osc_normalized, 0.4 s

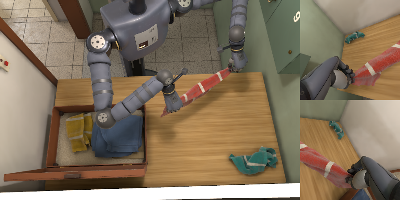R 434 -41 288, -16 0 -99, 99 2 -16, 0, tips 16 37 125, 22 52 126, 4 50 127, -13 47 122, -27 49 109. L 427 332 287, -16 0 -99, -99 -2 16, 0, tips 14 -37 125, 22 -51 126, 4 -51 126, -13 -47 121, -28 -49 109. Base. Camera 715 -332 1402, -31 17 -94, 53 85 -2

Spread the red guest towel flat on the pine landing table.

[-0.095, -0.028, 0.053, 0.000, 0.008, 0.014, 1.00, 0.000, 0.000, 0.000, 0.000, 0.000, 0.000, 0.000, 0.000, 0.000, 0.000, 0.000, 0.000, 0.000, 0.000, 0.000, -0.126, -0.025, 0.055, 0.002, 0.011, 0.024, 1.00, 0.000, 0.000, 0.000, 0.000, 0.000, 0.000, 0.000, 0.000, 0.000, 0.000, 0.000, 0.000, 0.000, 0.000, 0.000, 0.000, 0.000, 0.000]
